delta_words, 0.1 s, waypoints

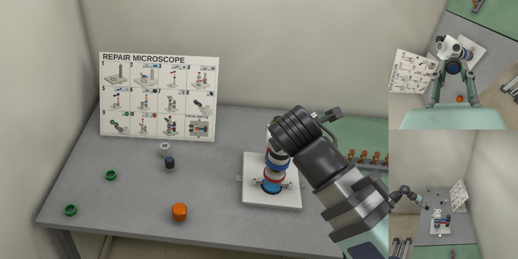R 234 574 601, 24 71 66, 47 51 -72, 30. Base. Camera 891, 0 67 74, 100 -1 0

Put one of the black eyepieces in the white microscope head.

R right 29 down 10 away 10 tipaway 3 cw 3 tipleft 2 close 10 B501500500
